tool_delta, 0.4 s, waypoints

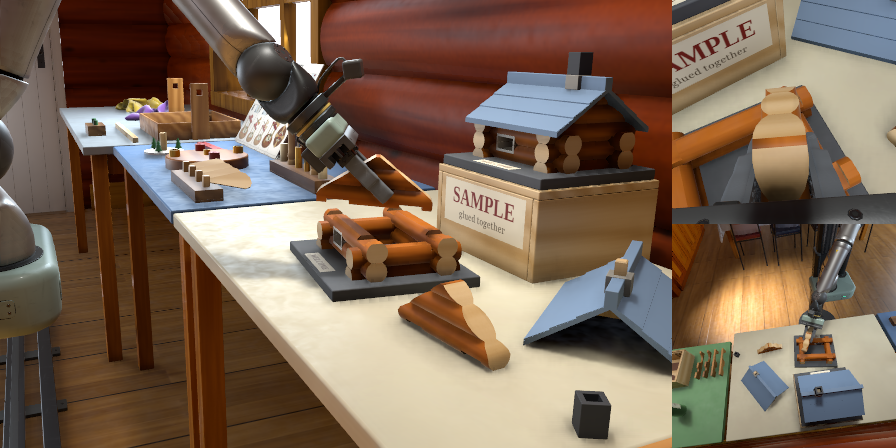R 65 191 926, 71 71 -6, -7 -1 -100, 29. Base. Camera 317, 0 25 97, 100 -1 0

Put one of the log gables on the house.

R485402502526506477471 B500500500
